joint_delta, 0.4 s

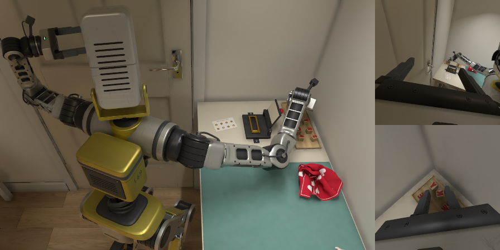R joints 49 51 -26 66 -129 62 6, 630 -499 60, 67 -10 -73, -15 -99 0, 36. L joints 39 65 56 132 -56 88 17, 215 267 445, 70 -71 -7, -71 -69 -12, 110. Torso joints 314. Base. Camera -474 -446 974, 63 29 -72, 40 -92 -2

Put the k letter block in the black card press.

R496500500499499494500500 B500500500
